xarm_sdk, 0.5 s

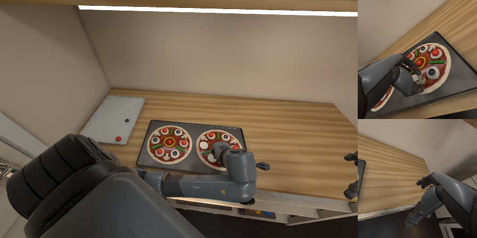R 488 -224 1094, 0 0 -100, 99 -12 0, 96, tips 17 -13 122, 29 106 123, 6 107 125, -18 107 121. L 430 71 901, 0 -1 -100, -75 -66 1, 14, tips 17 -26 123, 25 -68 124, 6 -44 66, -13 -42 59. Base. Head 38 48. Camera 113 49 1451, 53 41 -74, 62 -79 0
right.set_servo_cartesian([488.1, -223.8, 1093.7, -179.8, -0.1, 82.9])
right.set_gripper_position(850)
right.move_thumb(16.8, -12.7, 121.9)
right.move_index(29.1, 106.0, 123.5)
right.move_middle(5.6, 107.0, 124.6)
right.move_ring(-18.0, 106.8, 121.1)
left.set_servo_cartesian([430.1, 70.8, 900.7, 179.6, -0.7, -48.4])
left.set_gripper_position(121)
left.move_thumb(16.8, -25.7, 123.4)
left.move_index(25.4, -68.0, 124.4)
left.move_middle(5.6, -43.8, 66.1)
left.move_ring(-13.4, -41.7, 59.1)
base.move(0.0, 0.0, 0.0)
head.move(38.0, 47.9)

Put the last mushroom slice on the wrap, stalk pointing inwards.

right.set_servo_cartesian([488.0, -223.9, 1093.7, -179.8, -0.1, 83.0])
left.set_servo_cartesian([429.6, 69.8, 883.2, 179.6, -0.7, -48.5])
left.set_gripper_position(1)
left.move_thumb(17.9, -28.8, 122.4)
left.move_index(25.4, -64.1, 123.5)
left.move_middle(5.6, -43.9, 66.9)
left.move_ring(-13.2, -41.2, 59.3)
head.move(37.9, 47.9)
